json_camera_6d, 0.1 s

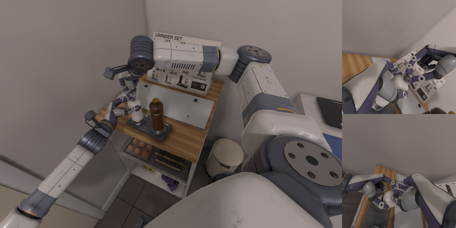R -163 -80 580, 1 69 73, -71 -50 49, 9, tips 16 35 124, 24 59 125, 6 59 125, -10 40 66, -21 39 59. L -167 -47 616, 82 -36 45, 57 61 -55, 45, tips 17 -14 125, 24 -72 125, 6 -76 125, -10 -43 56, -22 -42 51. Base. Head -37 47. Camera 1413, 0 -68 -73
{"right": {"position": [-0.163, -0.080, 0.580], "rotation": [-0.701, 0.525, -0.484, -0.713, -0.504, 0.487], "gripper": 0.009, "thumb": [0.016, 0.035, 0.124], "index": [0.024, 0.059, 0.125], "middle": [0.006, 0.059, 0.125], "ring": [-0.010, 0.040, 0.066], "little": [-0.021, 0.039, 0.059]}, "left": {"position": [-0.167, -0.047, 0.616], "rotation": [0.077, -0.710, -0.700, 0.572, 0.606, -0.552], "gripper": 0.045, "thumb": [0.017, -0.014, 0.125], "index": [0.024, -0.072, 0.125], "middle": [0.006, -0.076, 0.125], "ring": [-0.010, -0.043, 0.056], "little": [-0.022, -0.042, 0.051]}, "base": [0.000, 0.000, 0.000], "head": [-0.645, 0.820]}

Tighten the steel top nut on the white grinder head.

{"right": {"position": [-0.163, -0.082, 0.582], "rotation": [-0.309, 0.695, -0.649, -0.951, -0.223, 0.214], "gripper": 0.009, "thumb": [0.015, 0.035, 0.124], "index": [0.024, 0.059, 0.125], "middle": [0.006, 0.059, 0.125], "ring": [-0.010, 0.040, 0.066], "little": [-0.021, 0.039, 0.059]}, "left": {"position": [-0.168, -0.045, 0.620], "rotation": [0.076, -0.717, -0.693, 0.574, 0.600, -0.558], "gripper": 0.030, "thumb": [0.017, -0.044, 0.117], "index": [0.022, -0.059, 0.122], "middle": [0.006, -0.059, 0.120], "ring": [-0.010, -0.042, 0.056], "little": [-0.022, -0.042, 0.051]}, "base": [0.000, 0.000, 0.000], "head": [-0.645, 0.820]}
